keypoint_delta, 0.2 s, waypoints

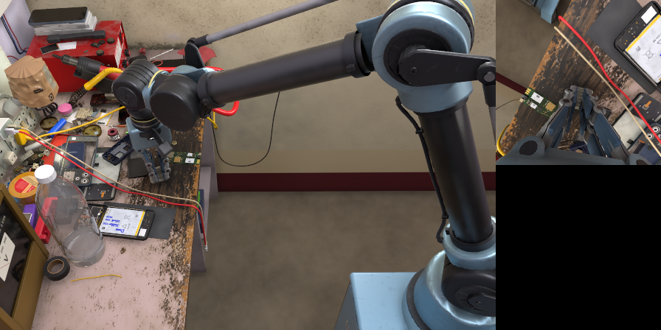R -219 806 698, 0 100 0, -95 0 -33, 12. Camera 1588, -1 75 66, 100 1 0

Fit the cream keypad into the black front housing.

R526502490501500501501500501
